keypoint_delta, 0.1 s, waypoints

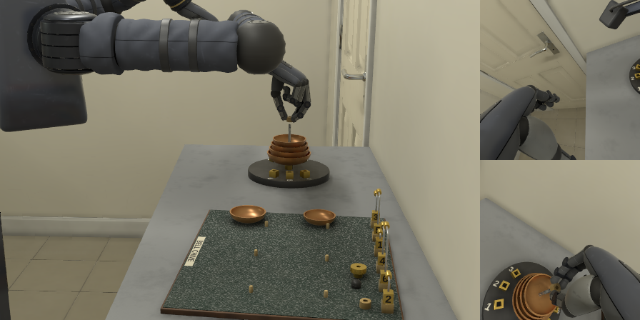R 113 347 1519, 0 100 0, 99 0 -14, 7, tips 14 35 124, 24 57 125, 6 57 126, -10 42 57, -22 41 52. L -85 244 1726, 0 100 0, -88 0 -47, 96, tips 15 12 123, 21 -106 124, 4 -106 125, -13 -107 122, -28 -104 102. Base. Camera 491, 0 29 96, 100 0 0

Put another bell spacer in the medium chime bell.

R499510501507500497493500499t500506498i500498499m500497499r500500500l500500501 L500500500
